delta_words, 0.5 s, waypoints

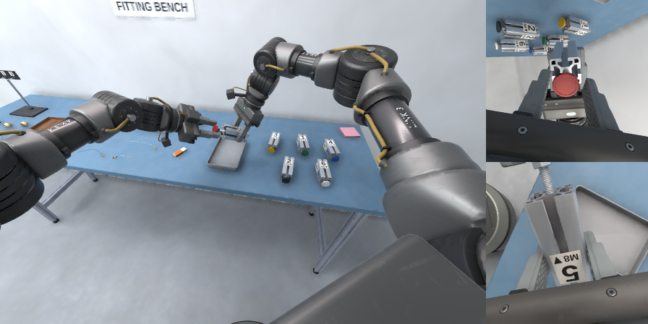R -23 418 583, -43 89 -12, -45 -10 89, 40. L -95 367 543, 75 50 43, -27 -36 89, 40. Camera 1397, 0 69 72, 100 0 0

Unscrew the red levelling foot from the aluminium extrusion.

R up 1 tipaway 0 close 40 L near 1 tipnear 12 ccw 8 tipright 7 close 17
